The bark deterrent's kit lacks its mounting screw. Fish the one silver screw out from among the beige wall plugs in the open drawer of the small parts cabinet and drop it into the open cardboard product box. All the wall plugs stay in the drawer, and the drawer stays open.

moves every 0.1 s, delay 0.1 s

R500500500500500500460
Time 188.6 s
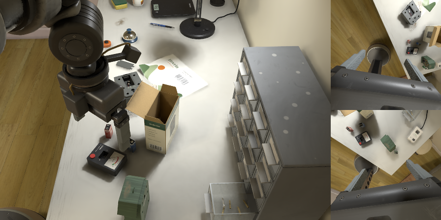C546 R469613349500600500580500439110e455527291 L408603451500600500580500439110e342512439

R503501501500499500460e499497503
R509504501500497500460e498492507
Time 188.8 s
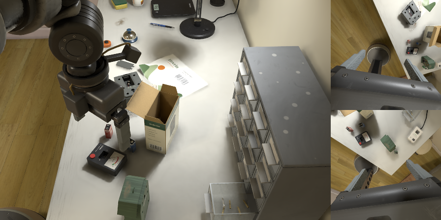C546 R470613349500600500580500440105e455527291 L408603451500600500580500439110e342512439

R521508503500493500460e502494513
R534512505500488499460
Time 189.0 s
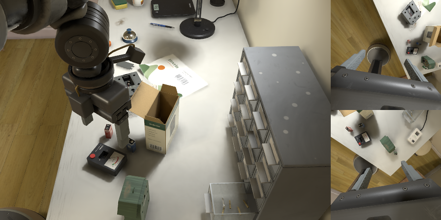C546 R472614349500600500582500442076e454525292 L408603451500600500580500439110e342512439

R544516506500485499460
R550519506500484499460
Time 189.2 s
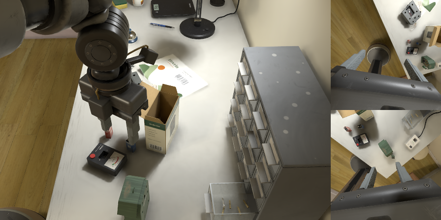C546 R480617350500600500587500451047e456525296 L407603451500600500580500439110e342512439

R551520507500483499472 L500500500
R551519507500483498500
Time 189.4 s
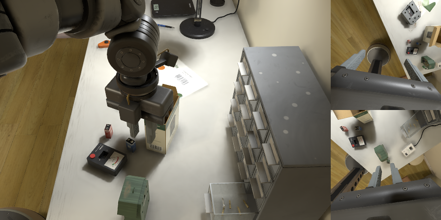C546 R491621352500600500592500461018e459527302 L408603451500600500580500439110e342512439

R551519507500483498500
R551519507500483498500
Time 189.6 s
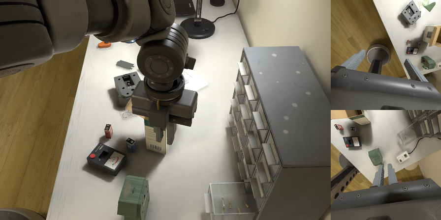C546 R502625354501600500596499473012e462529309 L408603451500600500580500439110e341512439

R552519507500484498500
R552520507500485499500
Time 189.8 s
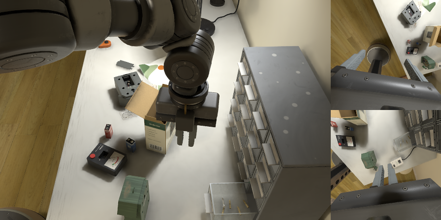C546 R513630355502600500599498486012e465532317 L407603451500600500580500439110e341512439

R550520506500486499500
R546518506500487498500
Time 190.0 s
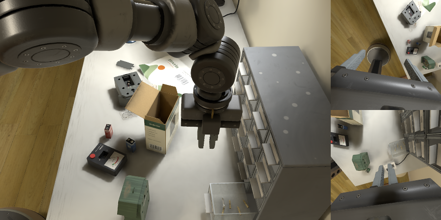C546 R524634357502600500600498497012e469537327 L408603451500600500580500439110e341512439

R537514505500489498500
R524509503500493499500
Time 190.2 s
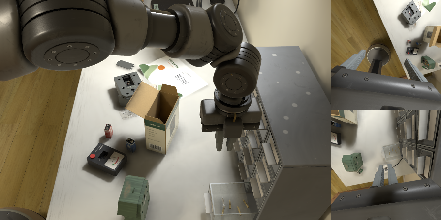C546 R534638358503600500600497506012e471544335 L408603451500600500580500439110e341512439

R512504501500497499500
R504501501500499499500
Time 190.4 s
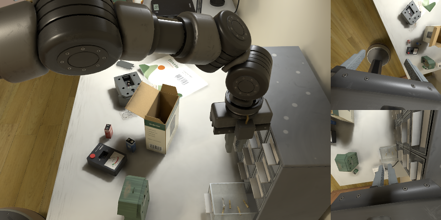C546 R538639359503600500599497510012e472550340 L408603451500600500580500439110e341512439

hold
hold
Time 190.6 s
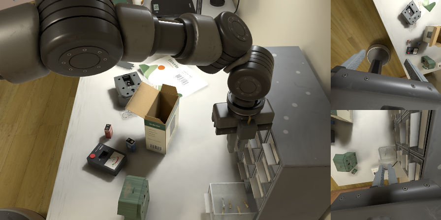C546 R539640359503600500599497511012e472551341 L408603451500600500580500439110e341512439

hold
R500501500 L500501500
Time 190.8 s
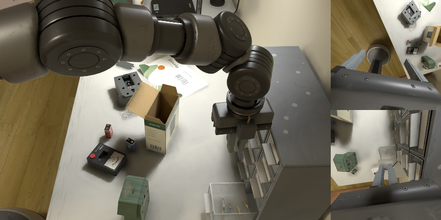C546 R539640359503600500599497511012e472551341 L407603451500600500580500439110e341512439

R500505500e500504499 L500505500e500505500
R500510500e500510499 L500510500e500511500
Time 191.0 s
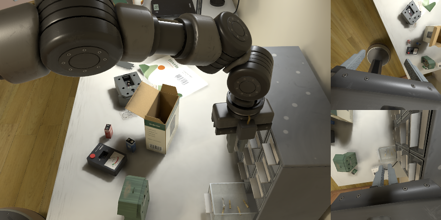C546 R539640359504600500599497511012e472551341 L408603451500600500580500439110e342512439

R500515500e500515499 L500515500e500516500
R500519500e500519499 L500520500e500519500
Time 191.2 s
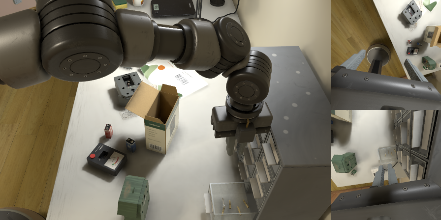C546 R539643359504600500599496511012e472554341 L408606451500600500580500439110e342514439

R500524500e501523499 L500524500e501522501
R500525500e501523499 L499525500e501522501
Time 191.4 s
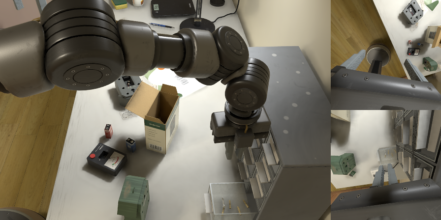C546 R539648359504600500599497511012e472558341 L408611451500600500580500439110e342519439

R500523500e500522499 L499523500e500521501
R499521500e500521499 L499522500e500521500
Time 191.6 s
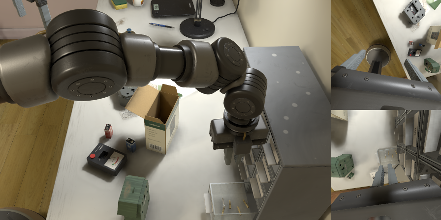C546 R539653359503600500599497511012e473563341 L408616451500600500579500439110e342523439

R500519500e500520499 L500520500e500521500
R500519500e500519500 L500519500e500520500
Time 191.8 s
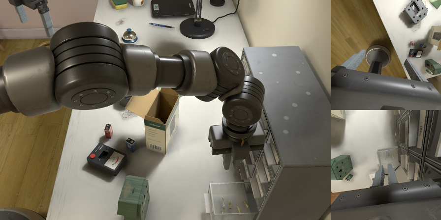C546 R539658359503600500599497511012e473568341 L408621451500600500580500439110e342528439

R500518500e500518500 L500518500e499519500
R500519500e500519499 L499519500e500519500
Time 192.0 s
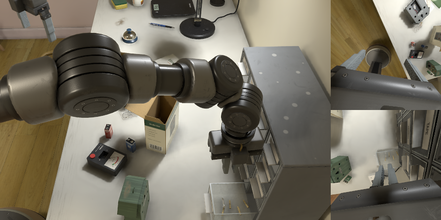C546 R539662359504600500599497511012e473572341 L408625451500600500580500439110e342532439

R499519500e500520499 L499520500e500520500
R499519500e500520499 L500519500e500520500
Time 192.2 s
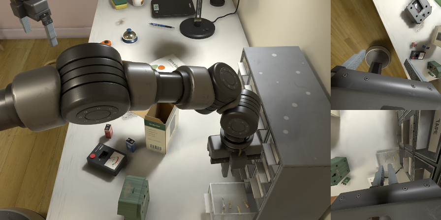C546 R539666359504600500599497511012e473576341 L407629451500600500580500439110e342537439

R500520500e500520500 L500520500e500520500
R500520500e500520500 L499520500e500520500
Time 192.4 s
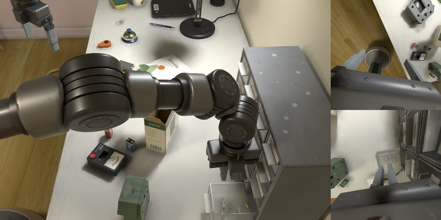C546 R539670359504600500599497511012e473580341 L408634451500600500580500439110e342541439

R500520500e500520500 L499520500e500520500
R500518500e500519499 L500518500e500519499
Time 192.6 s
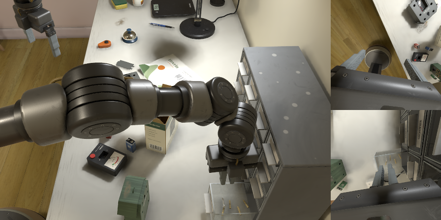C546 R539675359503600500599497511012e473585341 L407638451500600500580500439110e342545439

R500518500e500519499 L500519500e500520500
R500519500e500519500 L500519500e500520500
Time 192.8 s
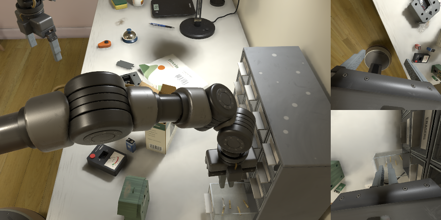C546 R539679359504600500599497511012e473589341 L408642451500600500580500439110e342549439

R499520500e500520500 L500520500e500520500
R499520501e500520499 L500520501e500520500
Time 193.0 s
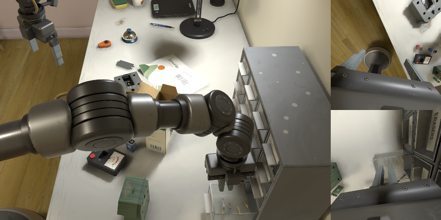C546 R539683358504600500599497511012e473593341 L408647451500600500580500439110e342554439

R500518500e500519499 L499519500e499519500
R500518500e500519500 L499518500e499519500
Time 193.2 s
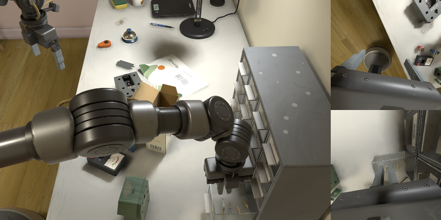C546 R539688359503600500599497511012e473598341 L408651451500600500580500439110e342558439

R500518500e500519500 L499518500e499520499
R500516500e499518500 L500516500e499519498
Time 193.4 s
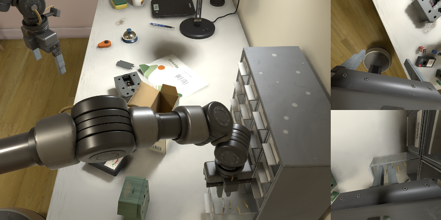C546 R539692359504600500599497511012e473602341 L407655451500600500580500439110e342562439

R500511500e499513499 L500511500e499514498
L500505500e499507499
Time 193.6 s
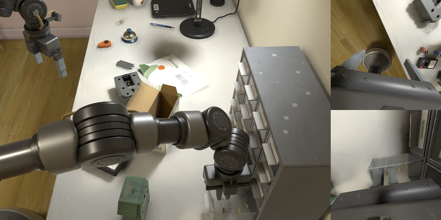C546 R539695359504600500599497511012e472606341 L408658451500600500580500439110e342567439

R499501500
hold
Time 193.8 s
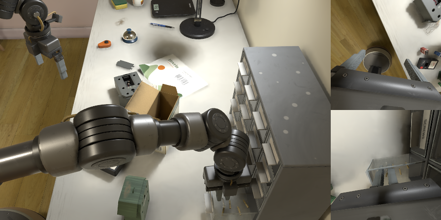C546 R539696359503600500599497511012e472607341 L408659451500600500580500439110e341568439

hold
hold
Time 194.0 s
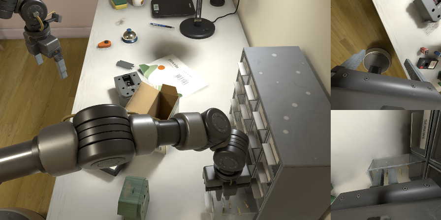C546 R539696359504600500599497511012e472607341 L408659451500600500580500439110e341568439

R500500500
R500500499501503500500
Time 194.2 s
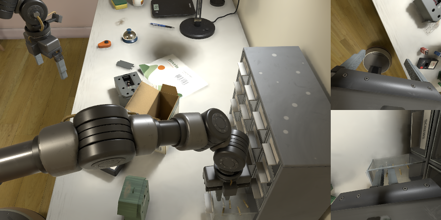C546 R539696359503600500599497511012e472607341 L408659451500600500580500439110e342568439

R500502497501508500500
R500504497501508500500
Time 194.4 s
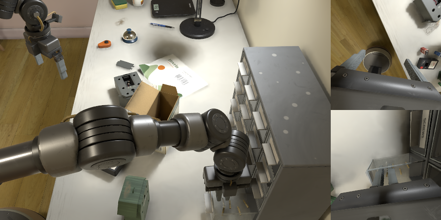C546 R539696358503600500600497508012e472607341 L408659451500600500580500439110e342568439

R500505499
R500506500500501500500
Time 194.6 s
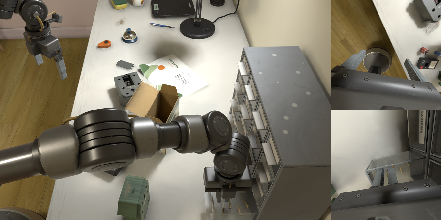C546 R539697358503600501600497502012e473608340 L408659451500600500580500439110e342568439

R500506500
R500504500
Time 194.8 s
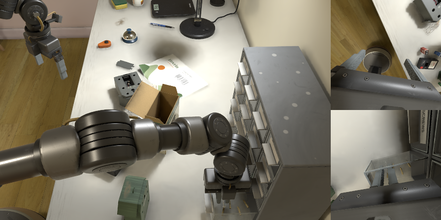C546 R539698358503600501600497502012e473609340 L408659451500600500580500439110e342568439

R500503500
R500503500
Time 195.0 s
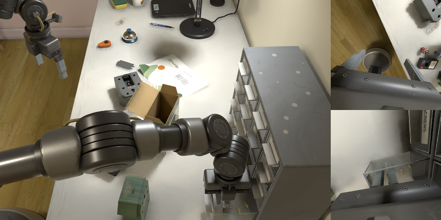C546 R539699358503600501600497502012e473610340 L408659451500600500580500439110e342568439

R500503501
R500503501
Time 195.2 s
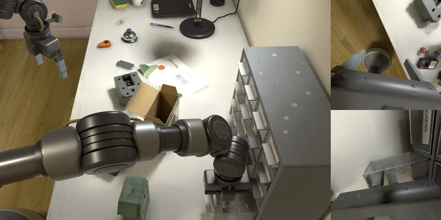C546 R539700358503600501600497502012e473610340 L408659451500600500580500439110e342568439

R499503500
R500500500
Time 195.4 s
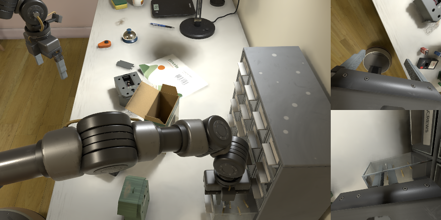C546 R539700358503600501600497502012e473611340 L408659451500600500580500439110e342568439

hold
R500500500
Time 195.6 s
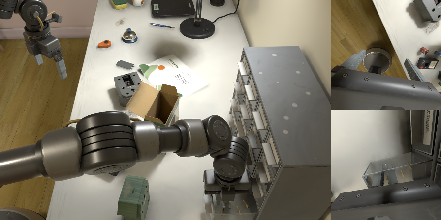C546 R539700358503600501600497502012e473611340 L408659451500600500580500439110e342568439

hold
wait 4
R499499499500500500488
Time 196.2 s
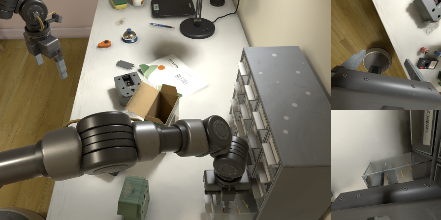C546 R539700358503600501600497502012e473611340 L408659451500600500580500439110e342568439

hold
R500500500
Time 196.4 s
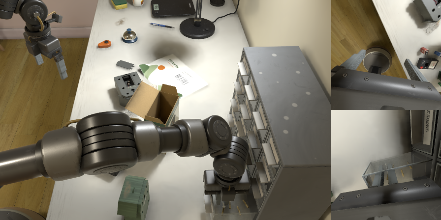C546 R539700358503600501600497502010e473610340 L408659451500600500580500439110e342568439

hold
hold
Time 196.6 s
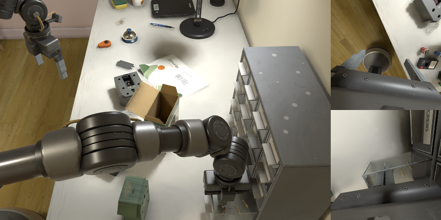C546 R539700358503600501600497502002e473610340 L408659451500600500580500439110e342568439

R500498500
R500496500
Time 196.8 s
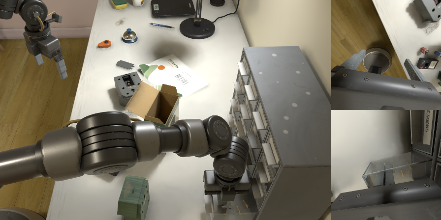C546 R539700358503600501600497502002e473611340 L408659451500600500580500439110e342568439

R499491500
R499484500
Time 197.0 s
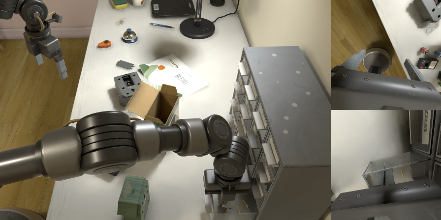C546 R539699358503600501600497502002e473610340 L408659451500600500580500439110e342568439

R499475500
R498467500
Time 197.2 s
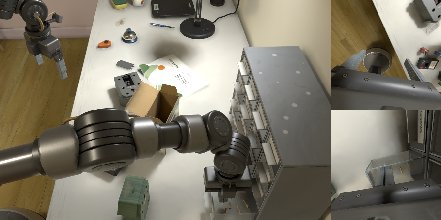C546 R539695358503600501600497502002e473608340 L408659451500600500580500439110e342568439

R497463500
R496462500
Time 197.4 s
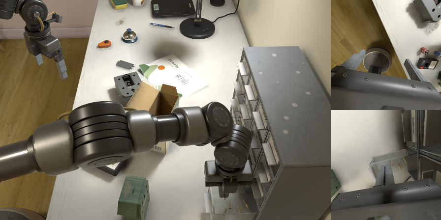C546 R539687358504600501600496502002e472604340 L408659451500600500580500439110e342568439

R495467500
R495472500
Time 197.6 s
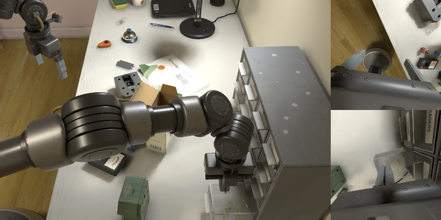C546 R538679358504600501600496502002e470599339 L408659451500600500580500439110e342568439

R496482500
R497489500
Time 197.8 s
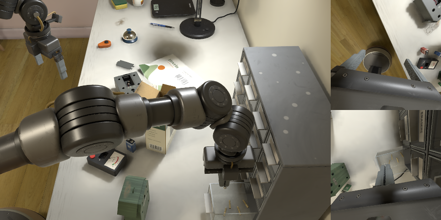C546 R537674358504600501600496502002e468595339 L408659451500600500580500439110e342568439

R498494500
hold
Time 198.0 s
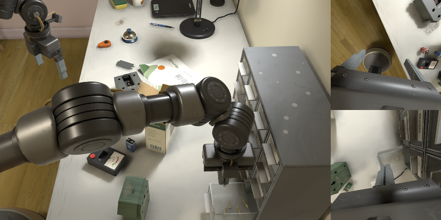C546 R536672358503600501600497502002e468593339 L408659451500600500580500439110e342568439

hold
hold
R498496503500501500500
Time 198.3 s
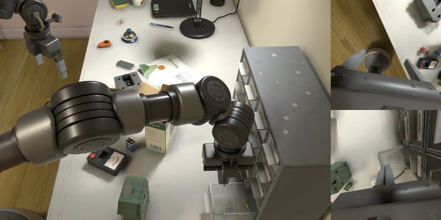C546 R536672358503600501600497502002e467593339 L408659451500600500580500439110e342568439

R495490506
R490479512501502500500
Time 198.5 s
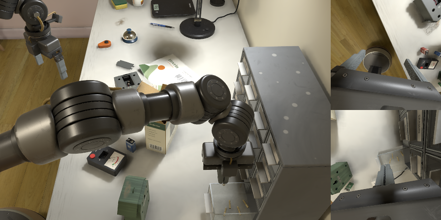C546 R535671358503600501600497501002e467592339 L408659451500600500580500439110e342568439

R485471517502503500500
R480467522502504500500
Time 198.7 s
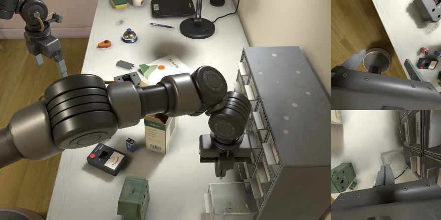C546 R533666361503600502600497499002e466589340 L408659451500600500580500439110e342568439

R477467528502505500500
R475474533502506501500
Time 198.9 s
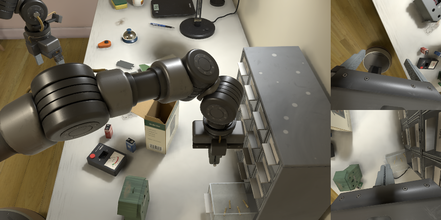C546 R528659366504600503600496496002e463584340 L408659451500600500580500439110e342568439

R473482538503506501500
R473492541504507501500
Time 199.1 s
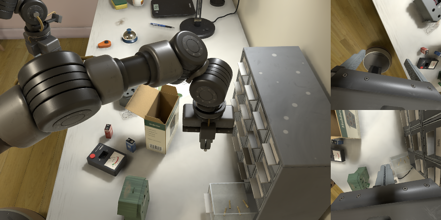C546 R523653374504600505600497491002e460579341 L408659451500600500580500439110e342568439

R473498543504507500500
R473502543504508500500
